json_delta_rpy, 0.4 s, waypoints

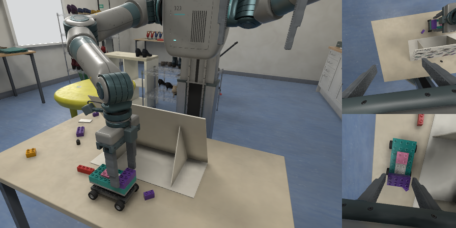R 678 8 843, 0 1 -100, -100 -1 0, 74. L 551 287 1215, 0 0 -100, 0 -100 0, 128. Base. Camera 1050 301 1249, -84 -34 -42, -39 92 3

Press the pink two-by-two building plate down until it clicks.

{"right": {"position": {"x": -1.1, "y": -58.3, "z": 20.2}, "rotation": {"roll": -0.5, "pitch": 0.0, "yaw": 0.0}}, "left": {"position": {"x": -0.3, "y": -0.5, "z": 0.1}}, "base": {"forward": 0.0, "left": 0.1, "turn_left": 0.0}}
